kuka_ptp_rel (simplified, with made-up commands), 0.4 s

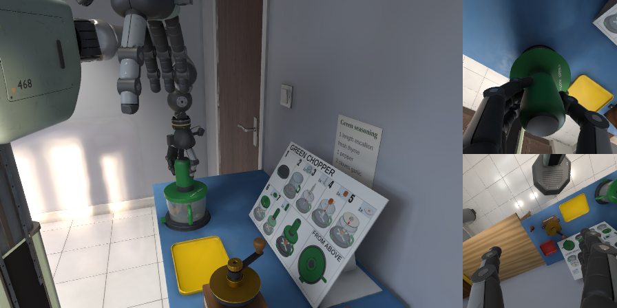R joints 154 34 -128 116 -72 46 72, 441 -201 1380, 0 0 -100, 0 100 0, 126, tips 0 -75 145, 23 74 147, 0 74 147, -23 74 147. L joints 96 68 -119 135 -70 -14 -64, 337 292 1041, 0 -3 -100, 79 -62 2, 49, tips 0 36 144, 23 -19 146, 0 -31 146, -23 -23 146. Torso joints 929. Base. Camera 584 -583 1436, -9 93 -35, 100 10 -1

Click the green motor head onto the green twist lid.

R: PTP_REL {A1 -0.17, A2 -0.25, A3 -0.09, A4 -0.38, A5 0.02, A6 0.05, A7 -0.20}
L: PTP_REL {A1 -0.75, A2 -0.30, A3 -0.19, A4 -0.78, A5 0.68, A6 -0.44, A7 -0.61}
L: GRIP(34.2)
